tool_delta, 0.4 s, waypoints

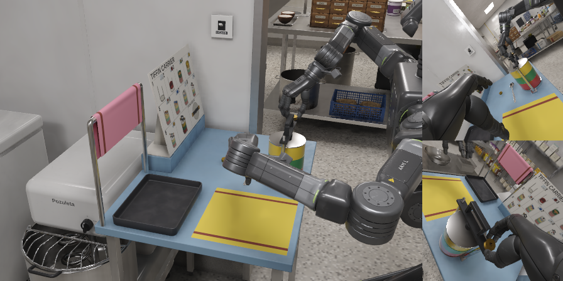R 277 616 1404, -5 100 -3, -97 -5 -23, 21, tips 15 27 124, 24 62 126, 6 62 125, -10 43 59, -22 41 53. L 105 613 1082, 6 86 50, -10 50 -86, 96, tips 15 12 123, 21 -106 124, 4 -106 125, -13 -107 122, -28 -104 102. Base. Camera 1642, 0 45 89, 100 0 0

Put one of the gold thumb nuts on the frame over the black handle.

R500500503500500500485t501507498i499496499m500497499r500500500l501500499 L500500500 B500500500
